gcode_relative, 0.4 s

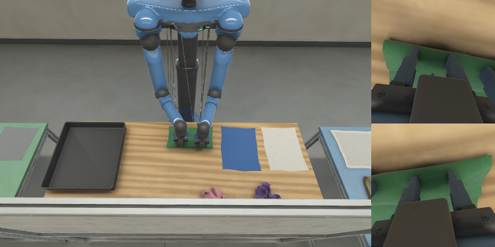R 464 -41 39, 0 0 -100, -1 -100 0, 50. L 481 93 41, 0 0 -100, 0 -100 0, 50. Base. Camera 1092 -19 1278, -54 1 -84, 0 100 1

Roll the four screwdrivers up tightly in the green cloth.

T1 G91 G1 X-13.1 Y-0.1 Z-1.2
T2 G91 G1 X-13.3 Y0.2 Z-1.2
